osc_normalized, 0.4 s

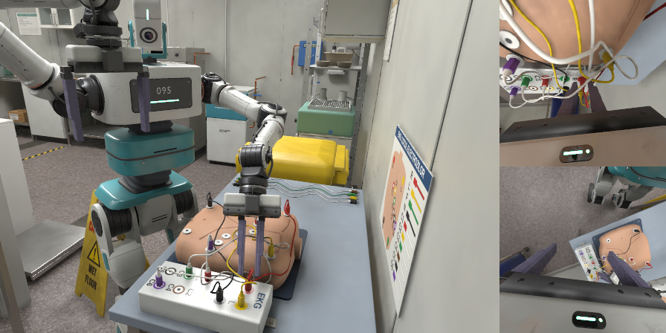R 370 -240 373, 0 0 -100, 0 100 0, 128. L 632 -78 89, 41 -40 -82, 70 71 0, 25. Base. Camera 1048 -482 538, -68 65 -34, 68 73 3

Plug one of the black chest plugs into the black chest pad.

[0.000, 0.000, 0.000, 0.000, 0.000, 0.000, -1.00, -0.118, 0.229, 0.398, 0.192, 0.156, -0.280, 0.62, 0.000, 0.000, 0.000]
